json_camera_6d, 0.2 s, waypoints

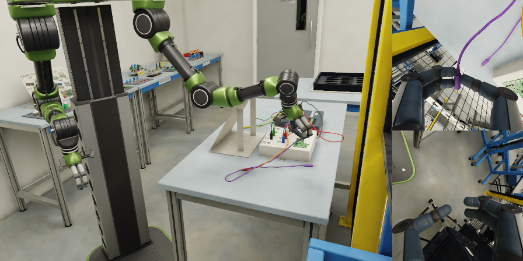R -422 217 1151, 36 92 -13, 42 -28 -86, 20, tips 0 -19 129, 12 18 130, -12 18 131. L 419 34 1196, 42 91 -1, -11 7 99, 5, tips 0 12 127, 12 -10 130, -12 -11 130. Base. Camera 1505, -7 -93 -36
{"right": {"position": [-0.422, 0.217, 1.151], "rotation": [0.833, -0.256, 0.491, 0.421, -0.284, -0.862], "gripper": 0.020, "thumb": [0.000, -0.019, 0.129], "index": [0.012, 0.018, 0.130], "middle": [-0.012, 0.018, 0.131]}, "left": {"position": [0.419, 0.034, 1.196], "rotation": [-0.901, 0.412, -0.132, -0.114, 0.068, 0.991], "gripper": 0.005, "thumb": [0.000, 0.012, 0.127], "index": [0.012, -0.010, 0.130], "middle": [-0.012, -0.011, 0.130]}, "base": [0.000, 0.000, 0.000]}

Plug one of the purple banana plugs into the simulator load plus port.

{"right": {"position": [-0.422, 0.217, 1.151], "rotation": [0.833, -0.257, 0.491, 0.420, -0.284, -0.862], "gripper": 0.020, "thumb": [0.000, -0.019, 0.130], "index": [0.012, 0.019, 0.131], "middle": [-0.012, 0.018, 0.131]}, "left": {"position": [0.409, 0.017, 1.181], "rotation": [-0.789, 0.450, -0.417, -0.300, 0.310, 0.902], "gripper": 0.000, "thumb": [0.000, 0.005, 0.124], "index": [0.012, -0.005, 0.127], "middle": [-0.012, -0.006, 0.127]}, "base": [0.000, 0.000, 0.000]}
